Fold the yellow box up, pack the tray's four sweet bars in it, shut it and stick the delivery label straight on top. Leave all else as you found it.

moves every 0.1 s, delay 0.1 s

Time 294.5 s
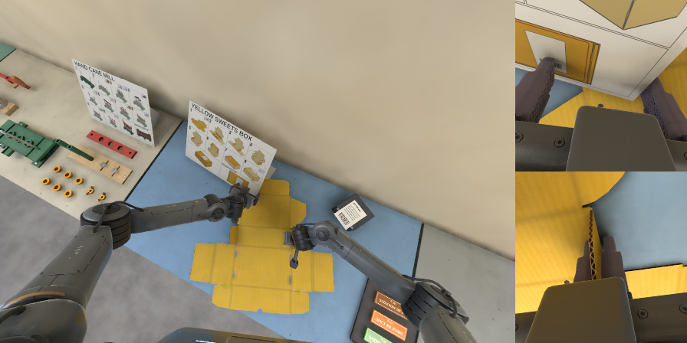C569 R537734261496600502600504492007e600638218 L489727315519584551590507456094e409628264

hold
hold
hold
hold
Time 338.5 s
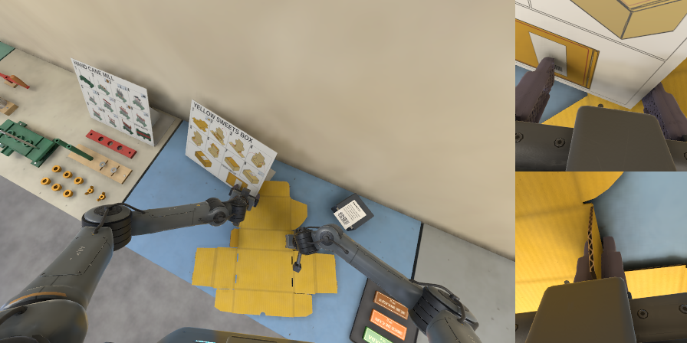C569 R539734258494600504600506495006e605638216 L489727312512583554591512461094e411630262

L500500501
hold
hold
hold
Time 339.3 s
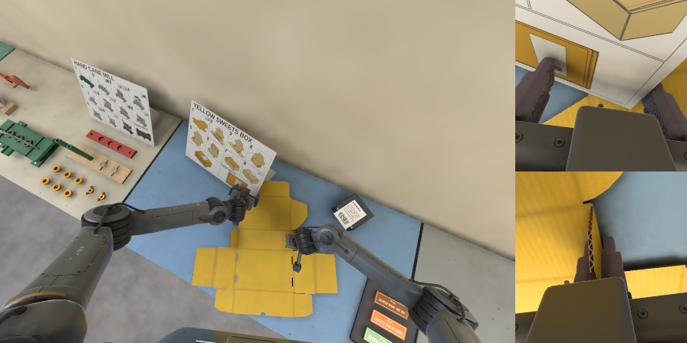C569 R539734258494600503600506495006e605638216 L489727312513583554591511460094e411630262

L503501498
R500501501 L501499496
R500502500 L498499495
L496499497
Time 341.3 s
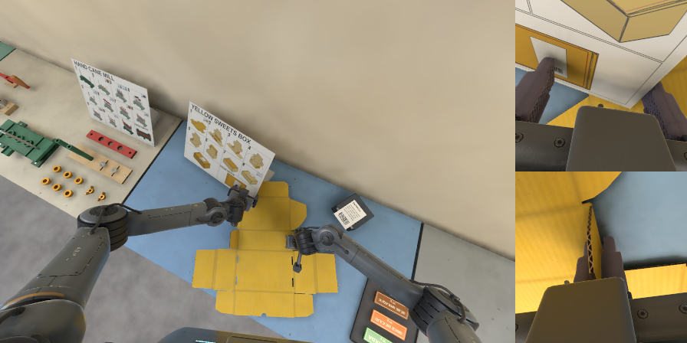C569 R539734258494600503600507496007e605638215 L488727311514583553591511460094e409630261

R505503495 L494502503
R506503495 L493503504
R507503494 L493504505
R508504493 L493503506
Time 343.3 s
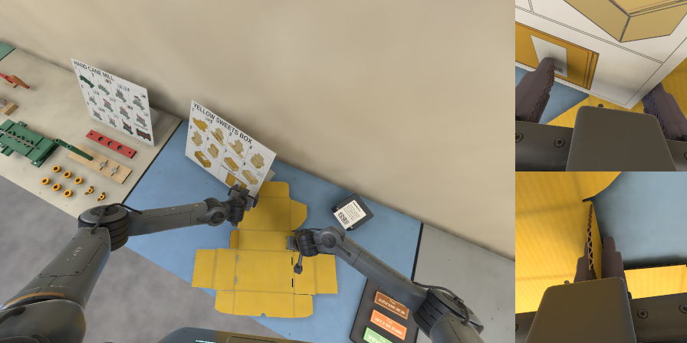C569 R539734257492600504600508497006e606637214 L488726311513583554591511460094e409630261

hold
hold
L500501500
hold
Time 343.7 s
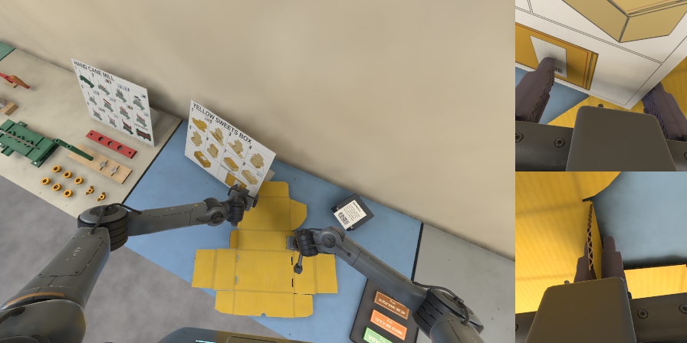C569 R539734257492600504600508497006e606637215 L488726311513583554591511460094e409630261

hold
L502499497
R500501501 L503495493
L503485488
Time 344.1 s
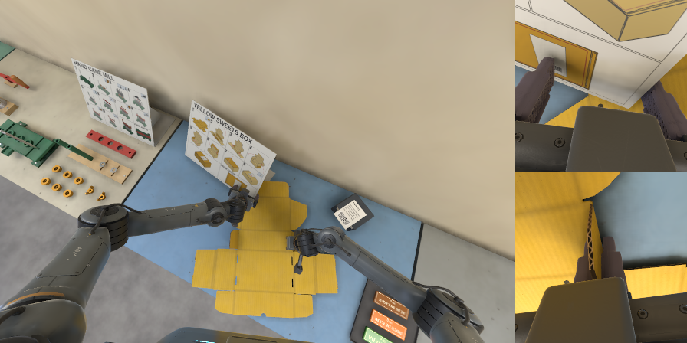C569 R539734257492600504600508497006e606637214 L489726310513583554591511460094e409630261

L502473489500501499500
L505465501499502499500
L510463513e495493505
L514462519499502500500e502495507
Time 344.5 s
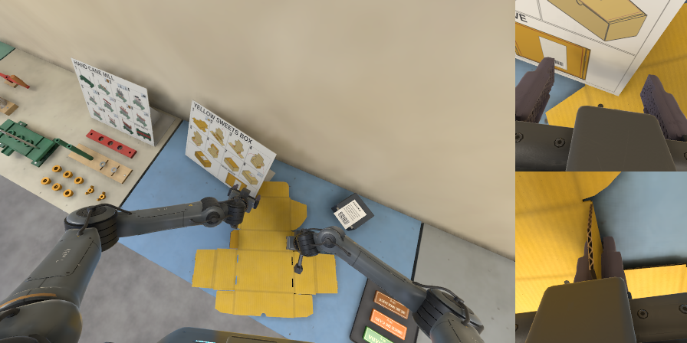C569 R539734257492600503600508497006e606637215 L491714309515584553590510458094e404628261

L515462519499502500500
L514462518499502499500
L513464517
L508478511
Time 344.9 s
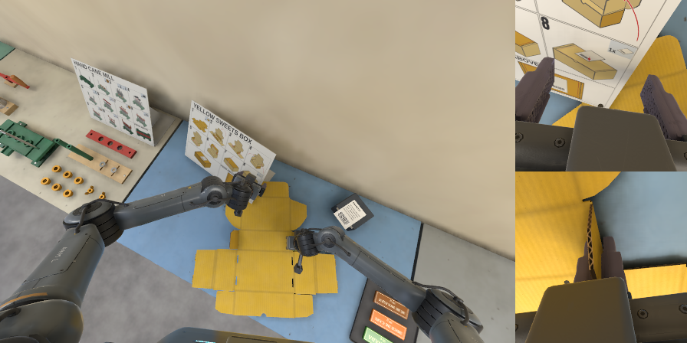C569 R539734257492600504600508497006e606637215 L497697317517584551589509455094e405627263

hold
hold
hold
hold
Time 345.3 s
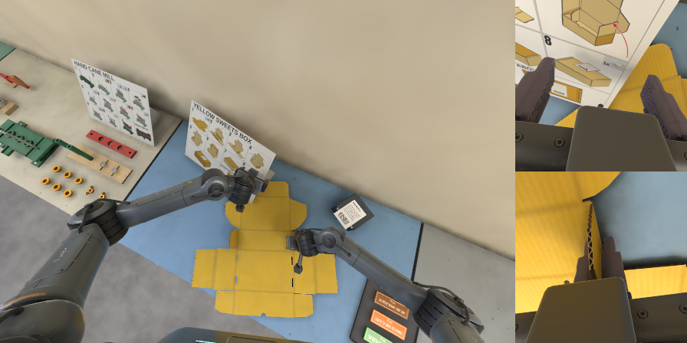C569 R539734257492600503600508497006e606637215 L498693319517584551589509455094e407627263

hold
hold
hold
hold
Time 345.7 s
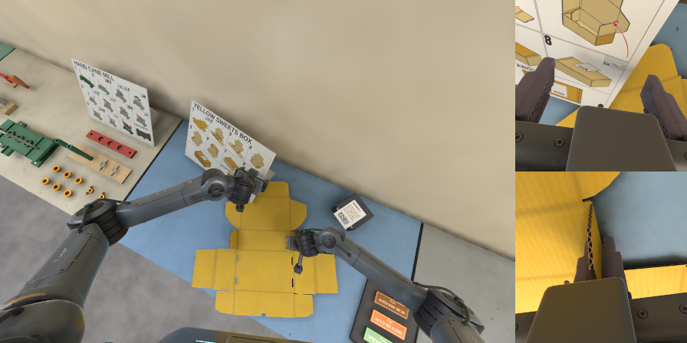C569 R539734257492600504600508497006e606637214 L498693319517584551589509455094e407627263

hold
hold
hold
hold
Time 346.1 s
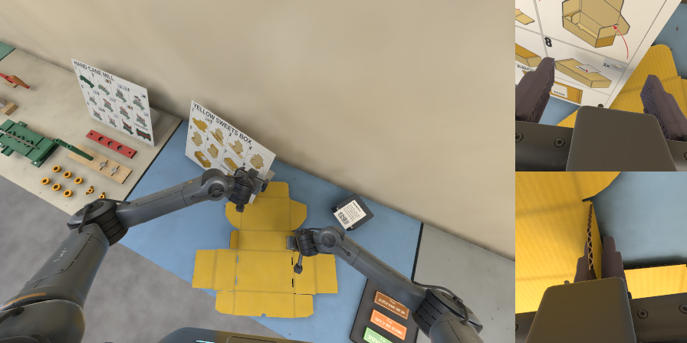C569 R539734257492600504600508497006e606637215 L498693319517584551589509455094e407627263

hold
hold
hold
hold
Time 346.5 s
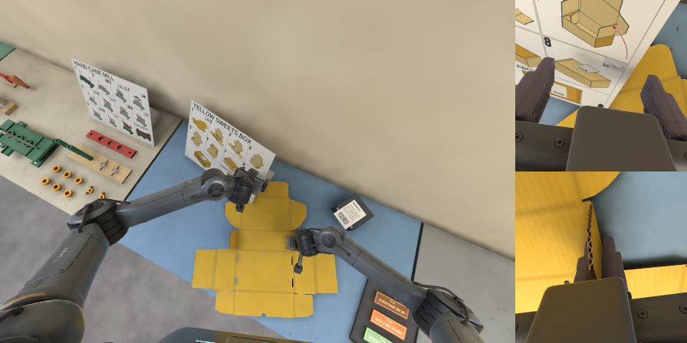C569 R539734257492600504600508497006e606637215 L498693319517584551589509455094e407627263

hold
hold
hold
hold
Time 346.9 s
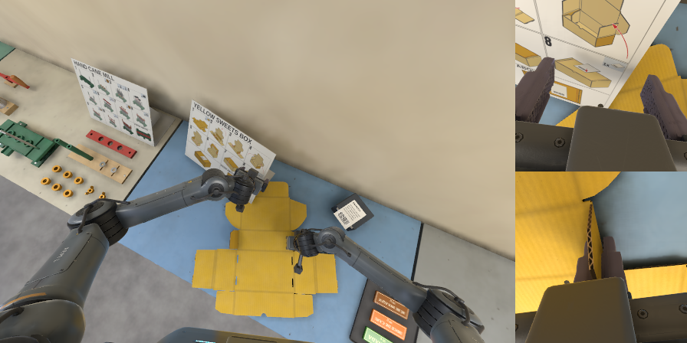C569 R539734257492600504600508497006e606637214 L498693319517584551589509455094e407627263

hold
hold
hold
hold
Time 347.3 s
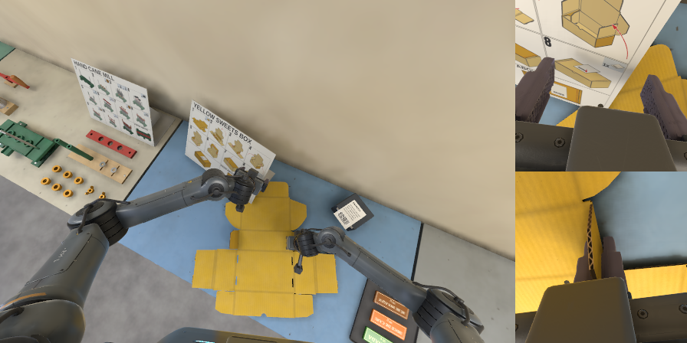C569 R539734257492600504600508497006e606637215 L498693319517584551589509455094e407627263

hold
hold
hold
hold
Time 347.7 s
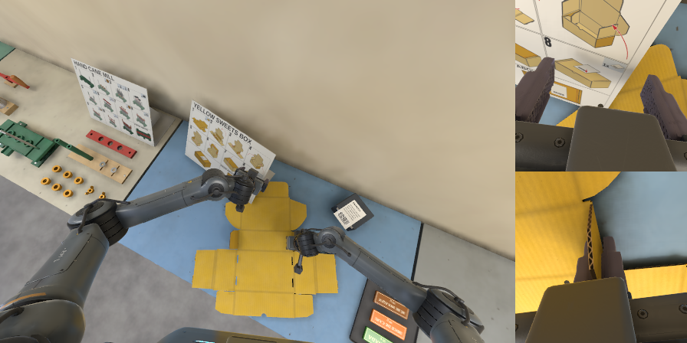C569 R539734257492600504600508497006e606637215 L498693319517584551589509455094e407627263

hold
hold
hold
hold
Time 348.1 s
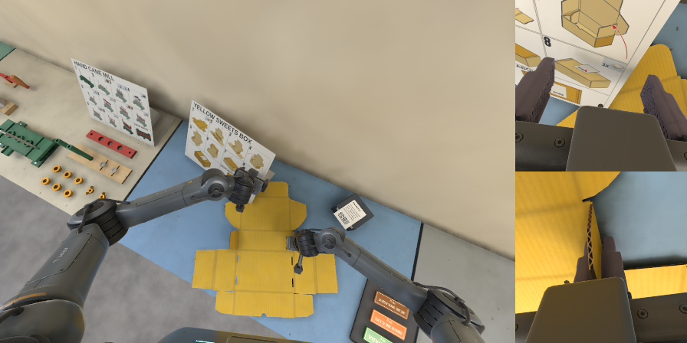C569 R539734257492600504600508497006e606637214 L498693319517584551589509455094e407627263

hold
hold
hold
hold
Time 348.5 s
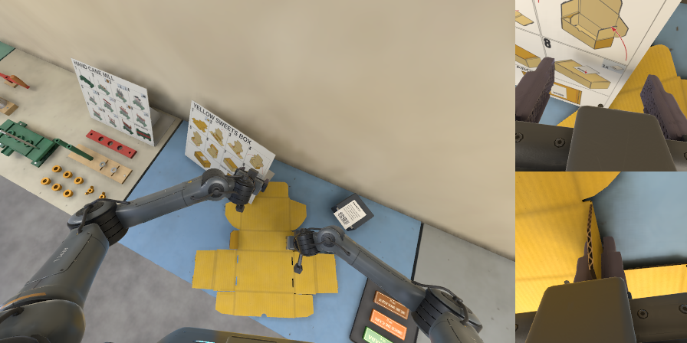C569 R539734257492600503600508497007e606637215 L498693319517584551589509455094e407627263

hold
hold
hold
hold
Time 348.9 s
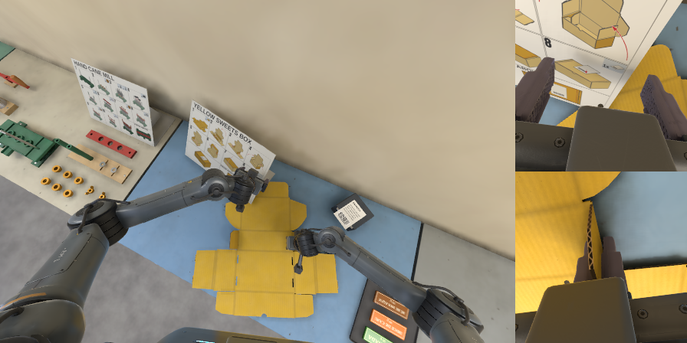C569 R539734257492600503600508497006e606637215 L498693319517584551589509455094e407627263

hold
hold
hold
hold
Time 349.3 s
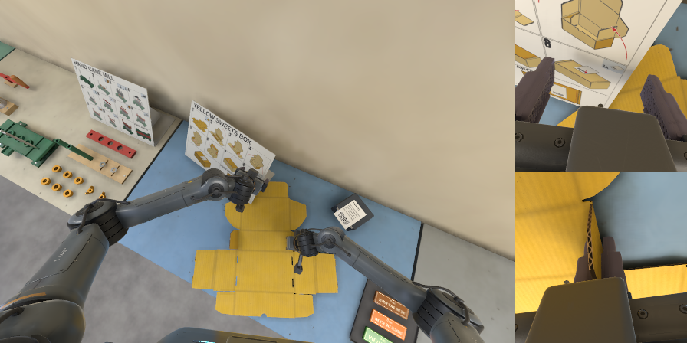C569 R539734257492600504600508497007e606637215 L498693319517584551589509455094e407627263

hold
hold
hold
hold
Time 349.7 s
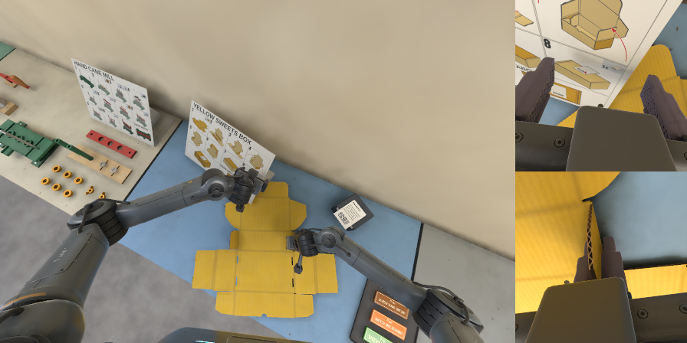C569 R539734257492600504600508497007e606637215 L498693319517584551589509455094e407627263

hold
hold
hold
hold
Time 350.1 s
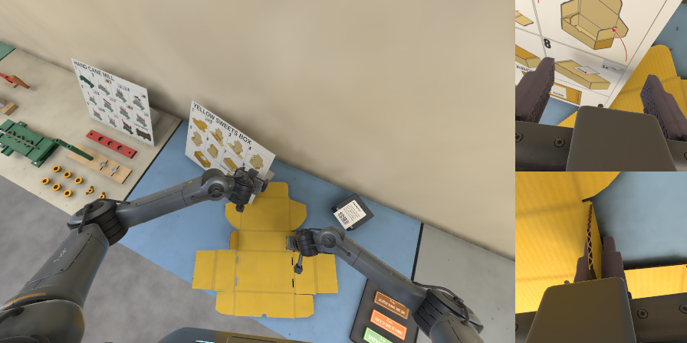C569 R539734257492600503600508497007e606637215 L498693319517584551589509455094e407627263

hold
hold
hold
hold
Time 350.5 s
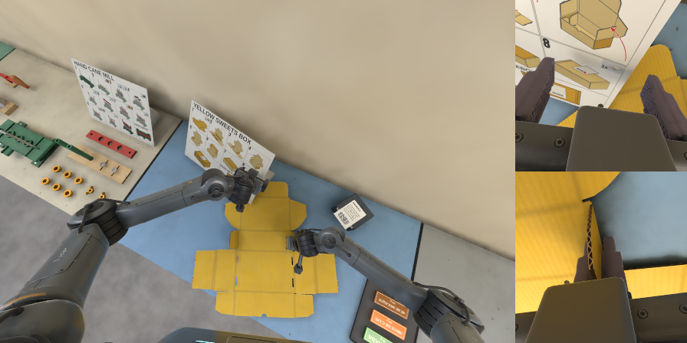C569 R539734257492600504600508497007e606637214 L498693319517584551589509455094e407627263

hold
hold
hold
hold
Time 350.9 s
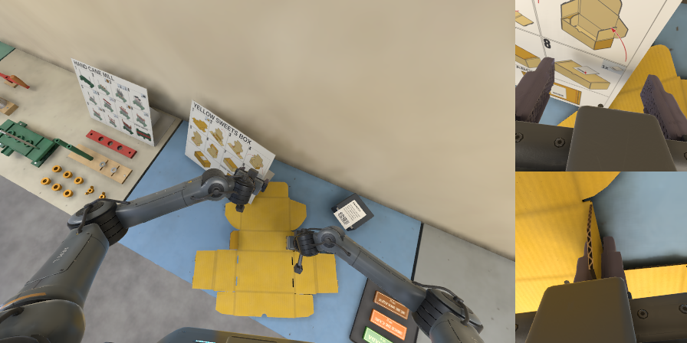C569 R539734257492600503600508497007e606637215 L498693319517584551589509455094e407627263

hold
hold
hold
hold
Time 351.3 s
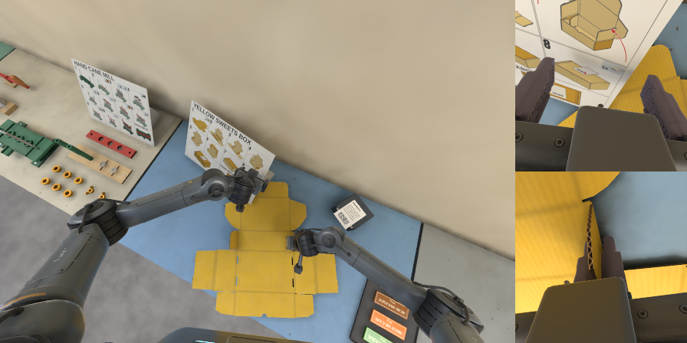C569 R539734257492600504600508497007e606637215 L498693319517584551589509455094e407627263

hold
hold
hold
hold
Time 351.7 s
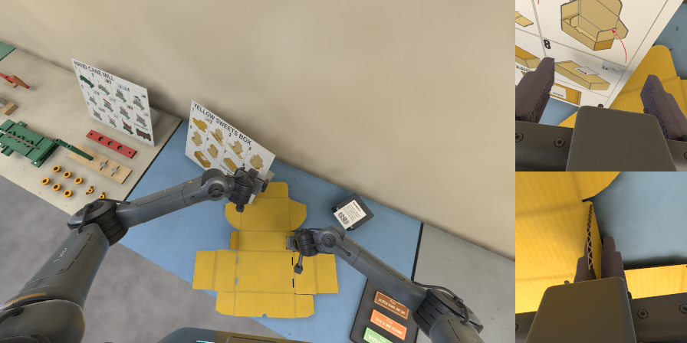C569 R539734257492600503600508497007e606637215 L498693319517584551589509455094e407627263

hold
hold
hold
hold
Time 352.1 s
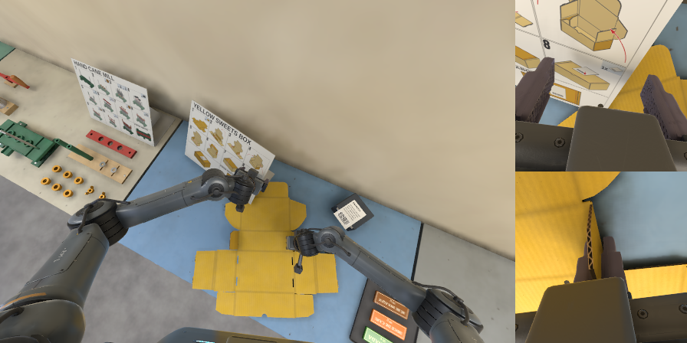C569 R539734257492600503600508497007e606637215 L498693319517584551589509455094e407627263

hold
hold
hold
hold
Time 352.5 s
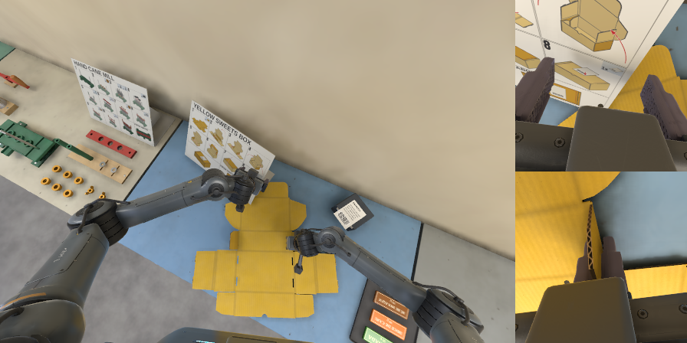C569 R539734257492600504600508497007e606637215 L498693319517584551589509455094e407627263

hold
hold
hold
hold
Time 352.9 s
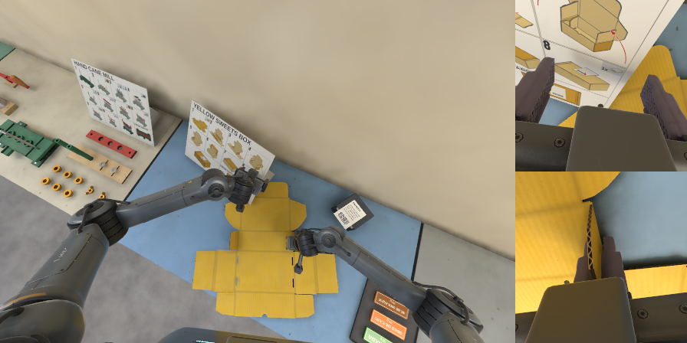C569 R539734257492600503600508497007e606637215 L498693319517584551589509455094e407627263

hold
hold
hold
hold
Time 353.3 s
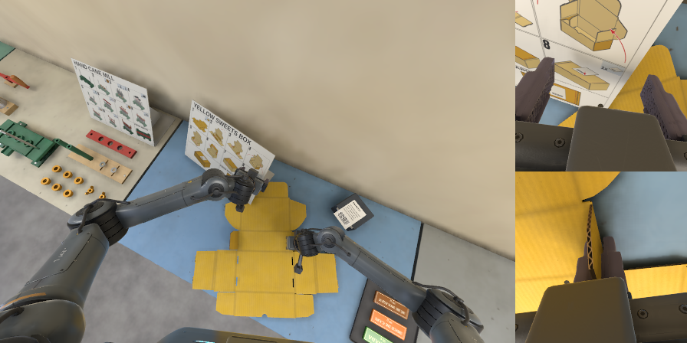C569 R539734257492600504600508497007e606637215 L498693319517584551589509455094e407627263

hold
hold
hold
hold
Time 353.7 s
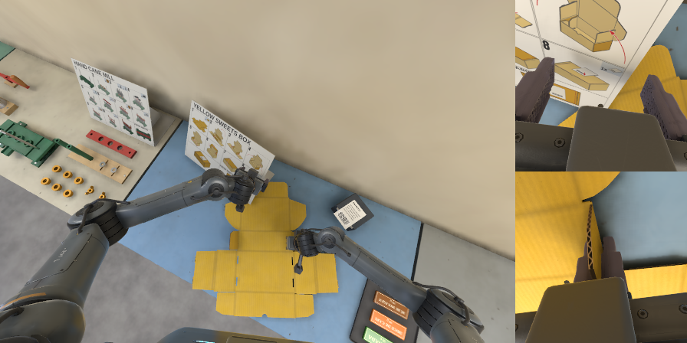C569 R539734257492600504600508497007e606637215 L498693319517584551589509455094e407627263

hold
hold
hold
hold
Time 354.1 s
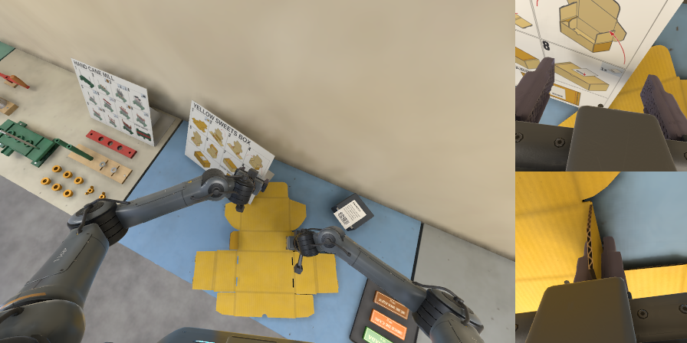C569 R539734257492600504600508497007e606637215 L498693319517584551589509455094e407627263

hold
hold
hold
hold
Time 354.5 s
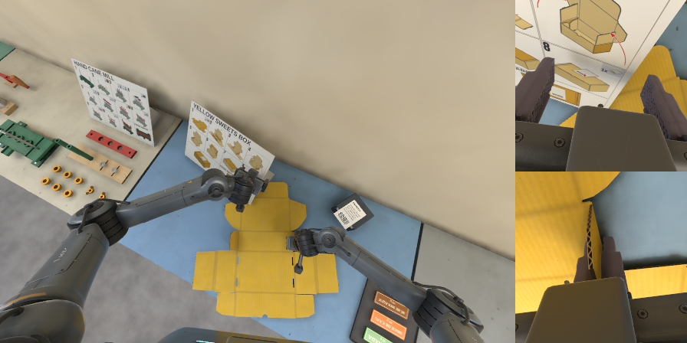C569 R539734257492600503600508497007e606637215 L498693319517584551589509455094e407627263

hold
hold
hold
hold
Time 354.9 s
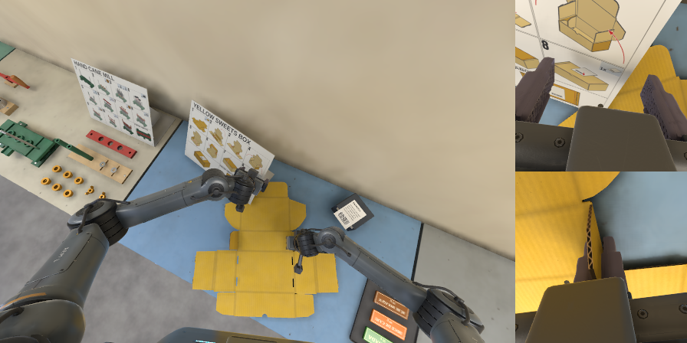C569 R539734257492600504600508497007e606637215 L498693319517584551589509455094e407627263

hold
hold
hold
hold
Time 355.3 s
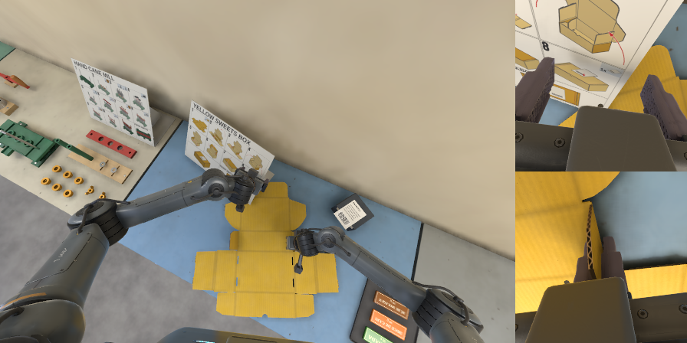C569 R539734257492600504600508498007e606637215 L498693319517584551589509455094e407627263

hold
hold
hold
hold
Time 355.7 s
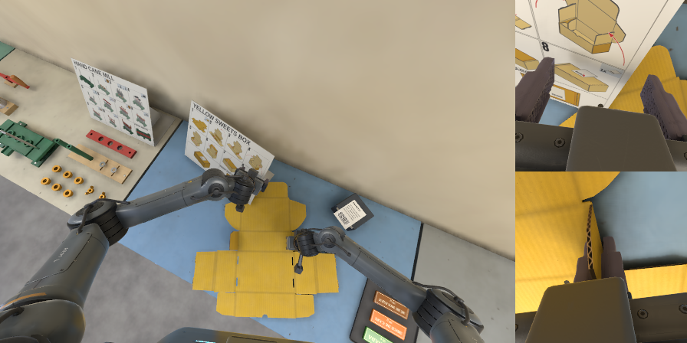C569 R539734257492600504600508498007e606637215 L498693319517584551589509455094e407627263

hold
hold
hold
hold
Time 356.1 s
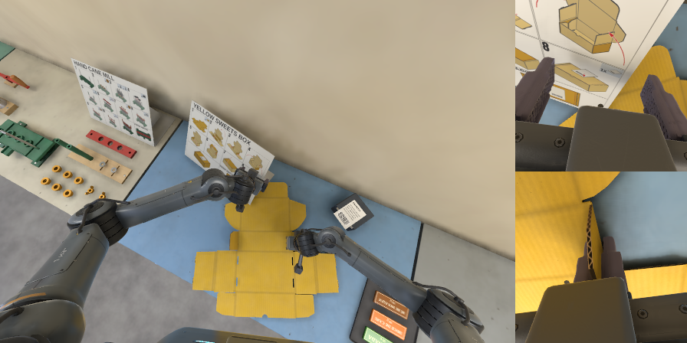C569 R539734257492600504600508498007e606637215 L498693319517584551589509455094e407627263

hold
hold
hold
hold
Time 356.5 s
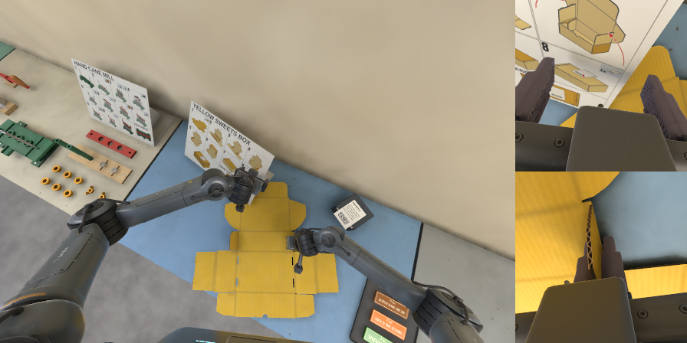C569 R539734257492600504600508498007e606637215 L498693319517584551589509455094e407627263

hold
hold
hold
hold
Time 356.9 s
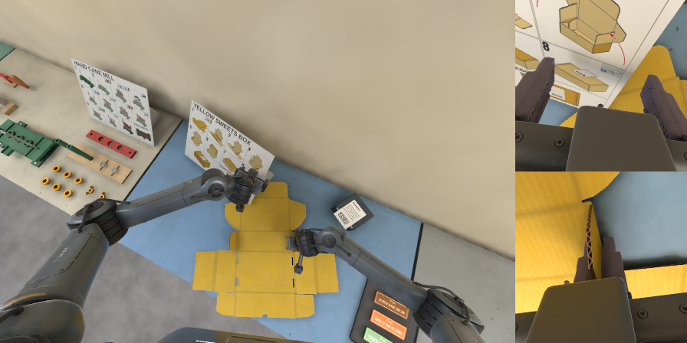C569 R539734257492600503600508498007e606637215 L498693319517584551589509455094e407627263

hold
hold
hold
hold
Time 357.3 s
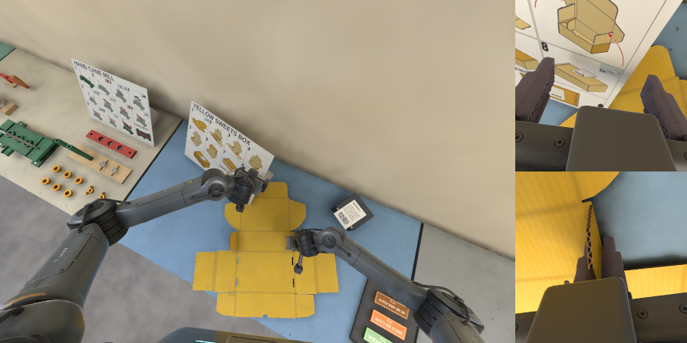C569 R539734257492600504600508498007e606637215 L498693319517584551589509455094e407627263

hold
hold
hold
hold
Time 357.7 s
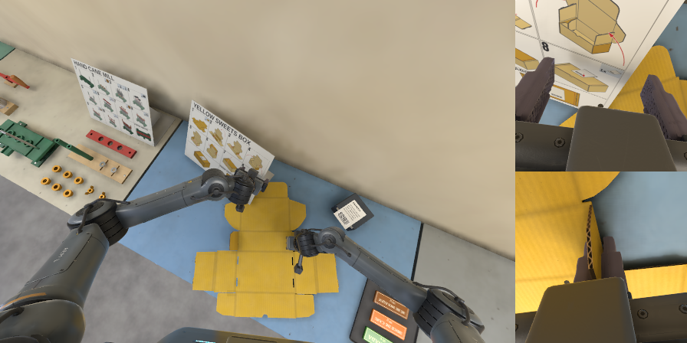C569 R539734257492600504600508498007e606637215 L498693319517584551589509455094e407627263

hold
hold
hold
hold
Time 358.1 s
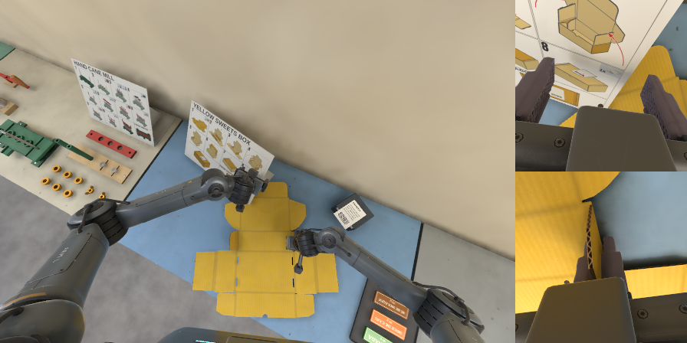C569 R539734257492600504600508498007e606637215 L498693319517584551589509455094e407627263

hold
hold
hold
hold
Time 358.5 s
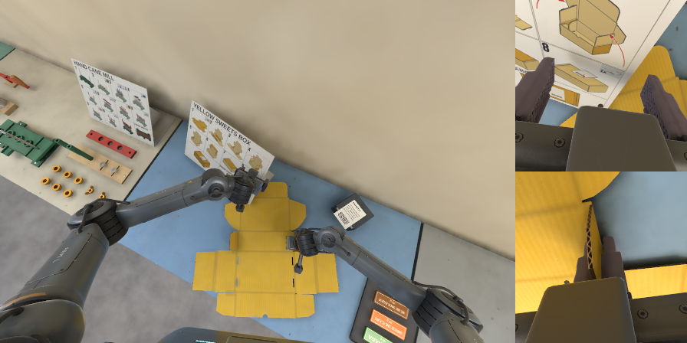C569 R539734257492600504600508498007e606637215 L498693319517584551589509455094e407627263

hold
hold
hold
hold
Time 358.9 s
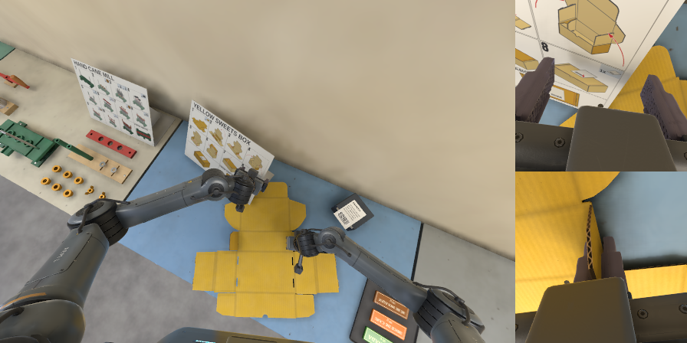C569 R539734257492600504600508498007e606637215 L498693319517584551589509455094e407627263

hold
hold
L502504504500501500500
L504507508500502500500
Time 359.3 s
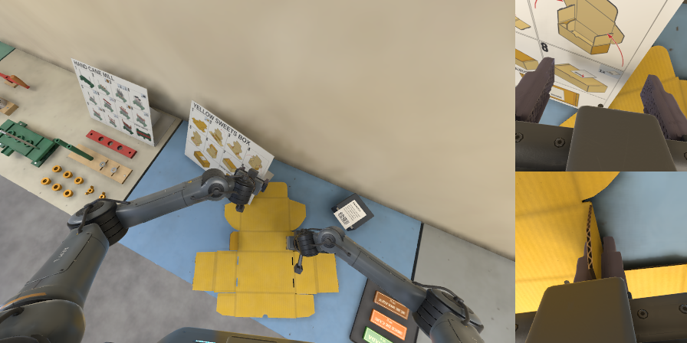C569 R539734257492600504600508498007e606637215 L498694319517584551589509455094e407627263

L504508509500503500500
L504508508
L503507506500501500500
L503504505
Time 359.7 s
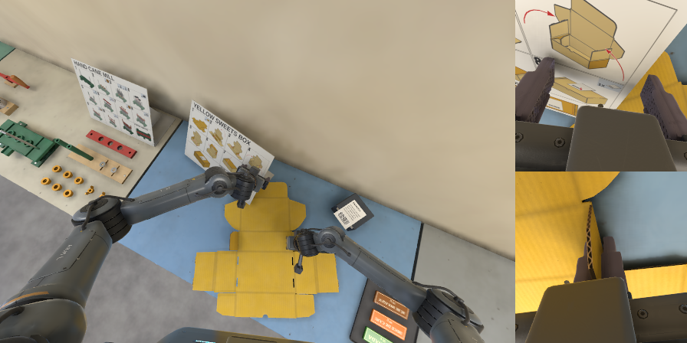C569 R539734257492600504600508498007e606637215 L500697322519584550587509452094e409627265

L504503505499501500500e506498505
L505502504497501500500
L504500505497501500500
L504501505497502500500
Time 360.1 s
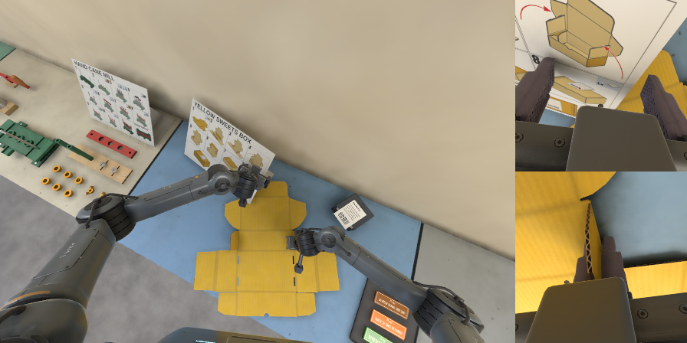C569 R540734258493600504600507498007e606637215 L501697323517585550588510453094e412627266

L505499506498502500500
L505499506498502500500
L505500507497502500500
L505500507497502500500
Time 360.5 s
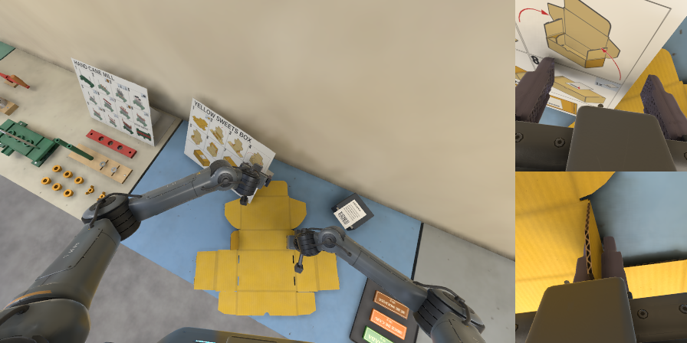C569 R540734258493600505600507498007e607637215 L501696324515587548588511453094e414627266

L506500508497503500500
L505501507497503500500
L505500507498503500500
L505501507498503500500
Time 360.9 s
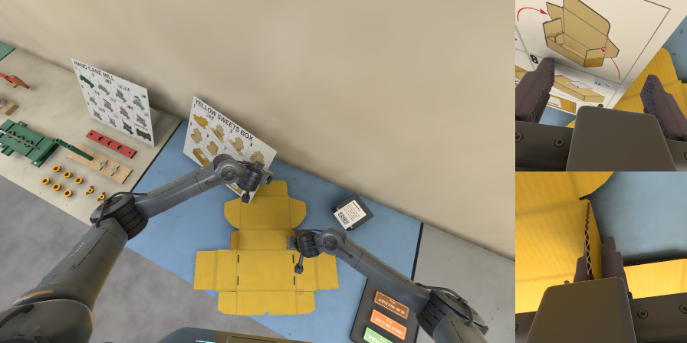C569 R540733258492600506600508498007e607636214 L502696325512589545588511453094e418628267

hold
hold
hold
hold
